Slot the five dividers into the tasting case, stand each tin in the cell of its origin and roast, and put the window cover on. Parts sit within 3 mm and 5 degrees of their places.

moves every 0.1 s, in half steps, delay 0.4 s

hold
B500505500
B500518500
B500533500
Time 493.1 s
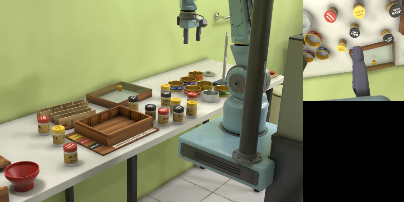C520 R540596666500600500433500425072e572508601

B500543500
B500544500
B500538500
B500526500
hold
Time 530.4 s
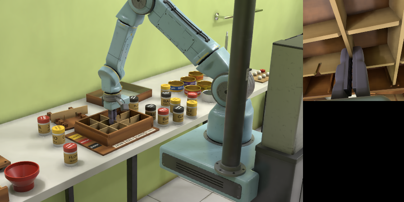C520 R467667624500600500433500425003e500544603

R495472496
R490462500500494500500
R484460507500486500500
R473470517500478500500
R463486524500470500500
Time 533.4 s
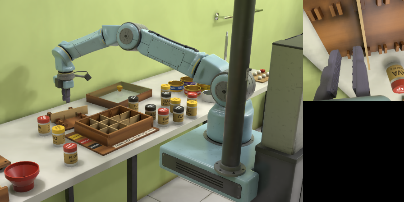C520 R418656653500600500562500422018e489580620

R507514469
R504528475
R501540486
R499544494
R499536502
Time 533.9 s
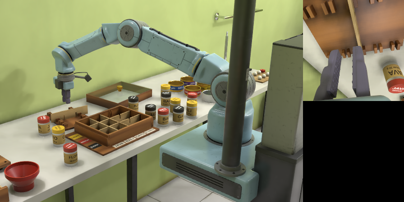C520 R419657650500600500562500422018e489578619

R496522505
hold
R499502502
hold
R500500500500500500482
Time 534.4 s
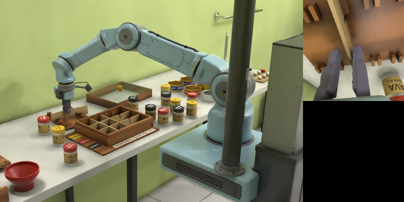C520 R419667647500600500562500422018e488580619

hold
hold
hold
hold
hold
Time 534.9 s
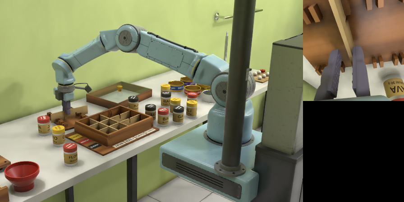C520 R419667648500600500562500422015e488582619

R500490500
R500470500
R503444500500502500500
R510422498500506500500
R519420495500514500500
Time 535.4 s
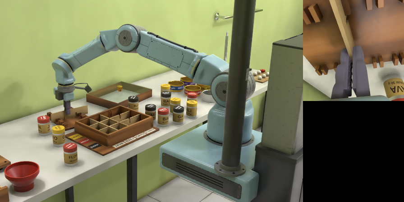C520 R419667648500600500562500422003e488582619

R533438494500522497500
R543462491498530496500
R550482489498536499500
R553496489498536499500
R553500489500536497500
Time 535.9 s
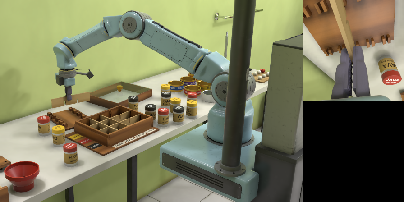C520 R422650647500600500556500417003e491570617

R554500487500538497500
R553498486498538499500
R554500487500538497500
R553500489500536497500
R554500487500538497500
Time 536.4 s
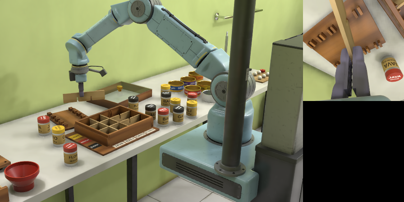C520 R436647644501600499525499403003e499555615

R553500489500538497500
R551500487500536497500
R553500486500536497500
R554500487500536497500
R554500487500538497500
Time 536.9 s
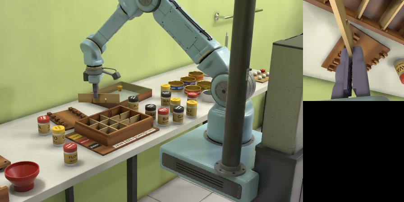C520 R451647640503600498488498401003e505545612

R553498489500538497500
R551498487500536497500
R547506489500532497500
R536518490500526497500
R525528494500518497500
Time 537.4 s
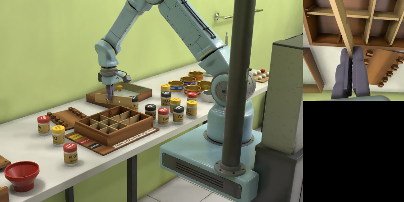C520 R466647637504600497454499411003e511537608

R513532497501508498500
R506526499
R500512500
hold
hold
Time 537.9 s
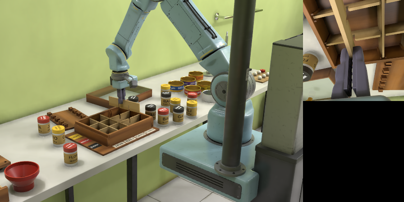C520 R476651635505600495434500425003e513534606

R500500500
R500506500
R500514500
R500518500
R499516502
R497514503500502503500
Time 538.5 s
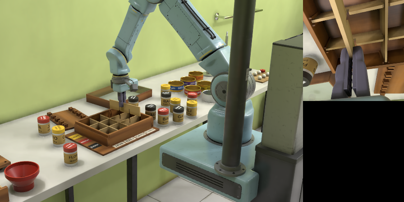C520 R476653635505600496434500425003e511536607

R499516502503502505500
R501522498506500505500
R503532497506498505500
R501534498503500505500
R501528498
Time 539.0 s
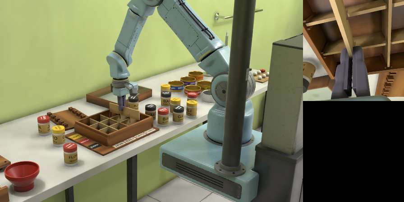C520 R476658635504600496433500426003e509538609

R501522498500500500500
R500516500
R500510500
hold
hold
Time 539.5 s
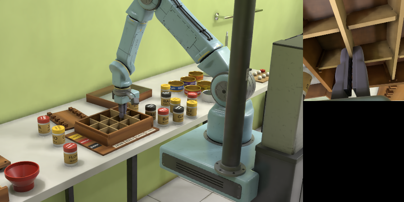C520 R476666635500600500433500426003e507542611

R500500500500500500512
hold
hold
hold
R500498500
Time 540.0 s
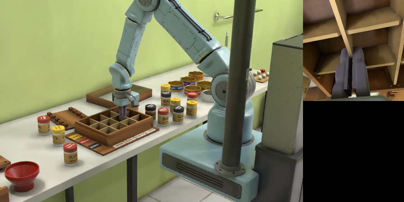C520 R476667635500600500433500425003e506544611

R498484496
R498468496
R513448500500496500500
R532440508500492500537
R557450515500488500500
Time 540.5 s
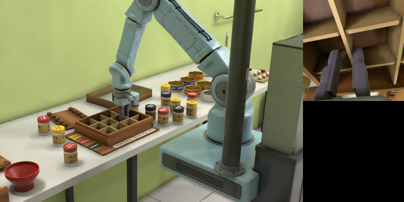C520 R476667635500600500433500426018e506543611

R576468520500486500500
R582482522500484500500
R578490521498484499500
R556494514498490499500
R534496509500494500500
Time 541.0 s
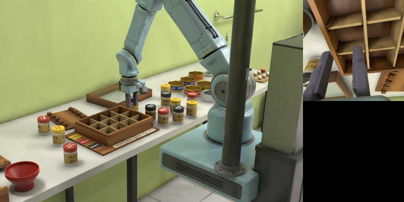C520 R485654637500600500439500421037e516533609

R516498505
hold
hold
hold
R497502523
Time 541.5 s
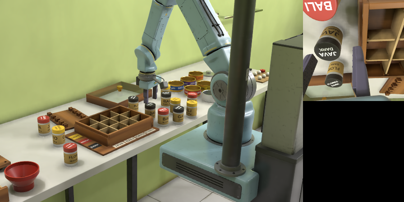C520 R501651641500600500447500415055e528528613

R494504549
R493506569
R494512572
R494530552
R497546526
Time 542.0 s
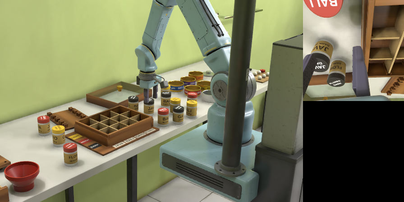C520 R500652645500600500447500415055e528529614

R500544510
R503532505
R500532500497498500488
R497530495493498502500
hold
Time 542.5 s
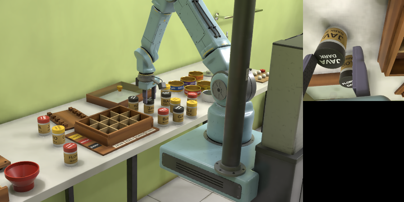C520 R499658658500600501447501415055e527537625

R495530491
R495518491488498506460
R494496488486496504460
R490466477488494506461
R484432466492492504500
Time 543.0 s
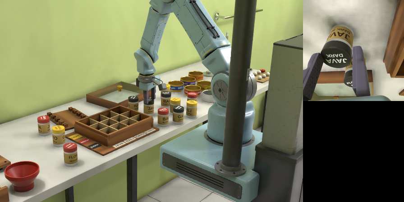C520 R500659660502600506446506416045e524538623

R473424447496486502500
R461444427499480502500
R455470412499476502500
R451488407497476500500
R450498406498474499500
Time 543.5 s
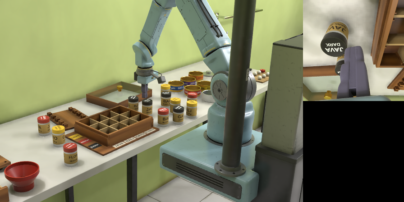C520 R497649654501600501451501413000e528533619

R450500406500474500500
R450500406500474500500
R453500406500474500500
R450500406500476500500
R451500407500476500500
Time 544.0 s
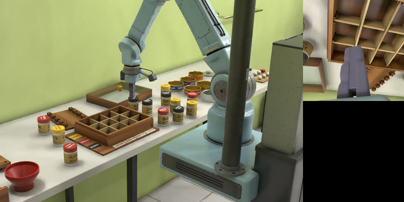C520 R485643629500600500472500404000e526525605

R455502412500476500500
R461504425499480502500
R470508445499486502500
R483516471500492500500
R494518488500496500500
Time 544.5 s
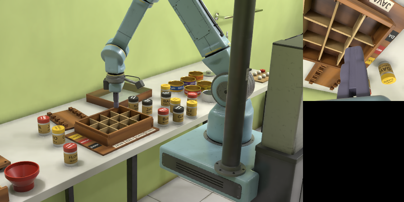C520 R471643603500600500496500400000e518524592

R500510497
hold
hold
R509502518
R523504539500500500540
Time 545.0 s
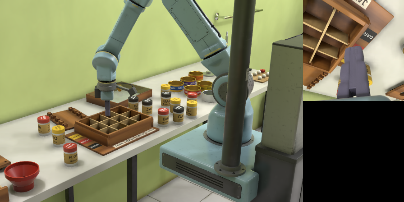C520 R466646593500600500506500400000e512527587

R535504562500500500540
R545506578500500500540
R550508584500500500540
R550508584500500500537
R549508583
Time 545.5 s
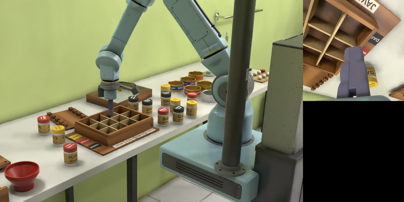C520 R469646599500600500506500400001e513527590

R551508587
R551508587
R549508586
R550508584
R550508584
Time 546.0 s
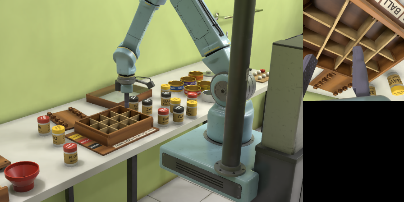C520 R483648622500600500506500400055e521527604

R547506582
R540506571
R530504552
R519504533
hold
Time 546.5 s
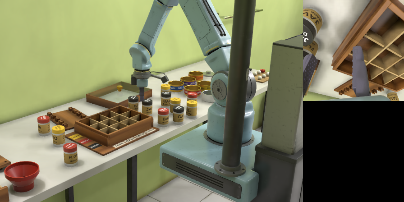C520 R496651646500600500506500400055e531530618

R502500504
hold
hold
R496514505
R492528509
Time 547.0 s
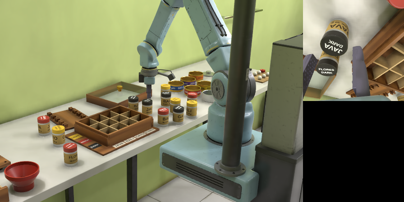C520 R502651656500600500506500400055e537533625

R492540509
R493544505
R496534505
R499520507
R501508506
hold
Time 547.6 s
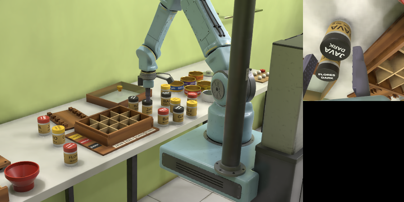C520 R501657658500600500506500400055e534537628

hold
R500500500500500500489
hold
hold
hold
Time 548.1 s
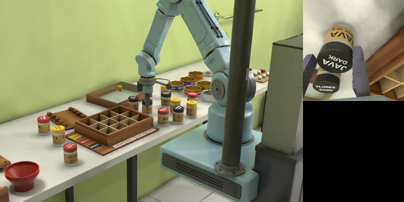C520 R501662659500600500506500400055e532540631

R500500500500500500497
hold
R501496498500500500490
R500478497500500500490
R495454493500500500490
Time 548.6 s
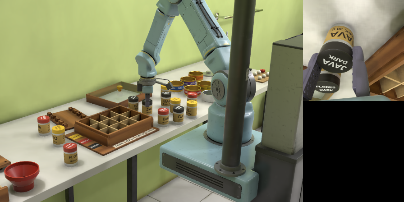C520 R501662659500600500506500400044e532540631

R488430477
R479420460
R466434437
R457460419
R451482411
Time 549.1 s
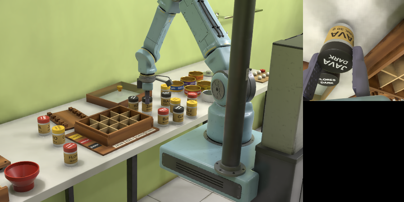C520 R500657658500600500506500400043e533537629

R450494409
R450500406
R450500406
R450500406
R450500409
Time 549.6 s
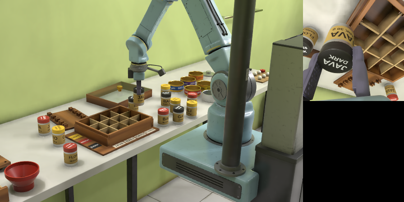C520 R491643640500600500506500400043e532526613

R449500407
R450500409
R456502418
R463504432
R477512456
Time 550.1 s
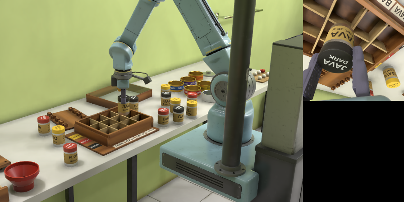C520 R477643614500600500506500400043e522524599

R491518480
R497514495
hold
hold
hold
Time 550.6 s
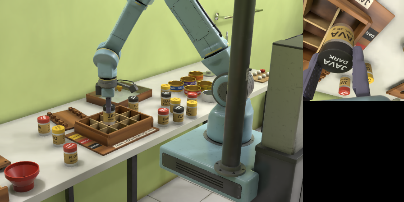C520 R466644593500600500506500400043e513526588

hold
R500516500
R499536502
R499554502
R500558500
R501546498
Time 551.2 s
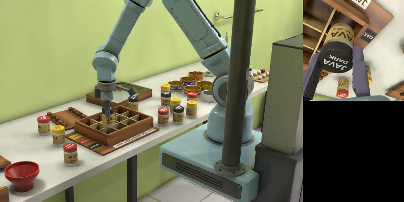C520 R466646593500600500506500400043e512527588

R500530500500500500512
R500514500
hold
hold
R500496500
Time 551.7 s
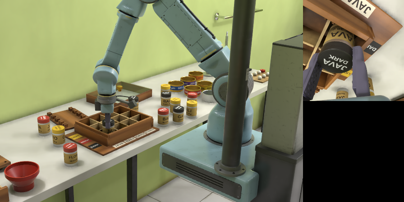C520 R466659593500600500506500400043e503535590

R500482497
R499464492
R490444477
R479434462
R465450441
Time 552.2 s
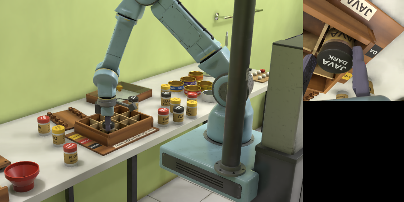C520 R466660593500600500506500400055e502536590

R455474422
R446492413
R446498411
R448500412
R450502416
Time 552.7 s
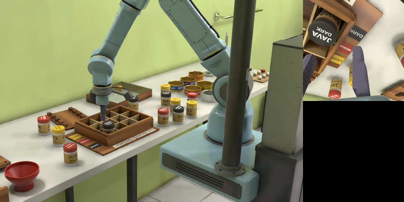C520 R462647584500600500506500400055e508528583

R455510428
R465520441
R481528467
R491528485
R498518499
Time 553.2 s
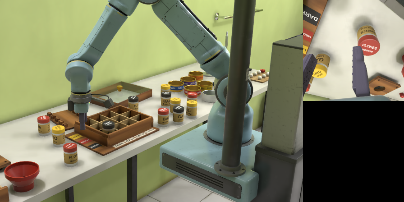C520 R447645560500600500506500400055e501533569

hold
hold
hold
R491512495
R483524489
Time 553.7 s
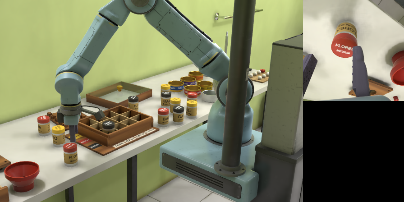C520 R442652551500600500506500400055e495539564

R482540488
R488544493
R494536501
R498522506
R501510506
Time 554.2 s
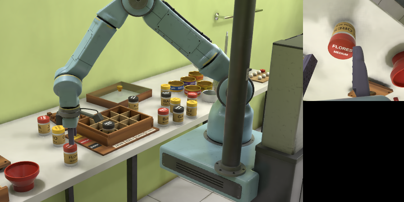C520 R441654550500600500506500400055e493541563

hold
R500500500
R500500500500500500488
hold
R500500500
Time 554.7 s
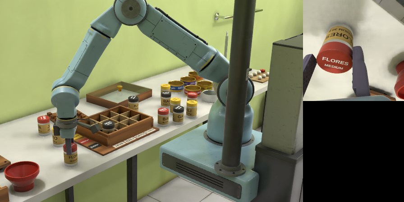C520 R439662550500600500506500400055e488547563

hold
R500496500500500500490
R500476500500500500490
R502452504500500500490
R509426515
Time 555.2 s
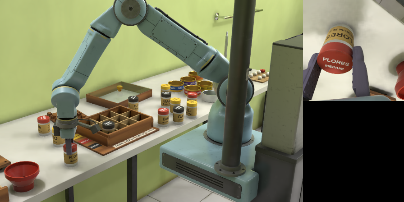C520 R439662550500600500506500400044e488547563

R516414531
R530424552
R542448572
R546472586
R550488591
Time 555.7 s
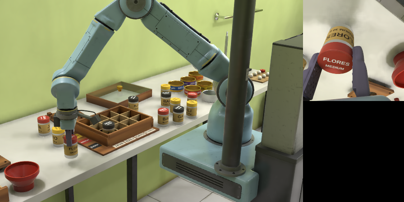C520 R440652552500600500505500400043e493540564

R551498593
R552500595
R550500594
R551500593
R553498594
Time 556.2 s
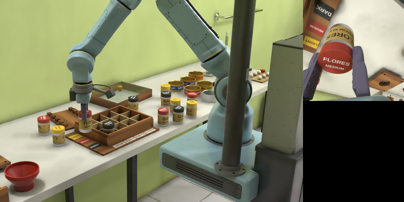C520 R450640572500600500506500400043e506529576

R553498594
R550500591
R550500591
R553500594
R551500590
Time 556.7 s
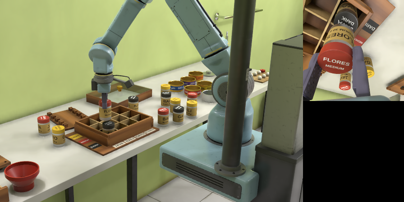C520 R465640598500600500506500400043e516525590

R543510578
R532520562
R520526536
R509526515
R502518504
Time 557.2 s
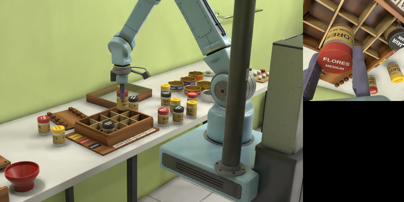C520 R478640624500600500506500400043e525524603

hold
hold
hold
R500516500
R500536500
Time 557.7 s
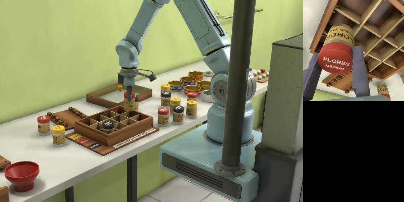C520 R483646633500600500506500400043e525528610

R500554500
R501560498
R500548500
R500530500502500501512
R500512500
